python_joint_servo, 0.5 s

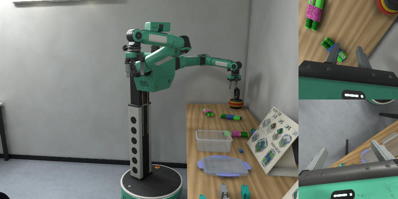R joints 114 -6 76 108 -118 -97 -107, 348 -583 514, 0 0 -100, 0 100 0, 110. L joints 95 80 -99 94 85 -96 -26, 490 601 268, -16 14 -98, 65 76 0, 42. Torso joints 761. Base. Camera 1258 -1626 692, -60 77 -23, 79 61 -2
right.servo_j([1.990, -0.102, 1.326, 1.887, -2.058, -1.692, -1.869])
right.gripper.move(0.110)
left.servo_j([1.652, 1.403, -1.735, 1.648, 1.481, -1.671, -0.458])
left.gripper.move(0.042)
torso.move(0.761)
base.move(0.000, 0.000, 0.000)

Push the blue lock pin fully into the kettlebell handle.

right.servo_j([1.988, -0.103, 1.329, 1.892, -2.056, -1.689, -1.871])
left.servo_j([1.624, 1.376, -1.752, 1.683, 1.503, -1.618, -0.299])
torso.move(0.764)
